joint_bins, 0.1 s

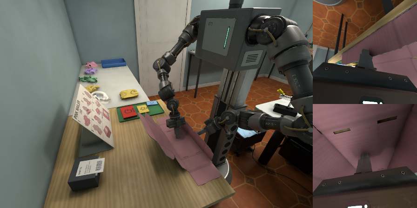R joints 50 -1 -101 72 -40 -22 54, 377 115 18, 0 43 -90, -100 -3 -1, 0. L joints 11 52 -90 121 23 -40 14, 271 178 67, 46 -43 -77, 82 55 18, 0. Torso joints 904. Base. Camera 729 685 667, -29 -80 -53, -94 35 0

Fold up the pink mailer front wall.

128 128 128 128 128 128 128 0 133 127 130 123 120 130 136 0 128 128 128 128
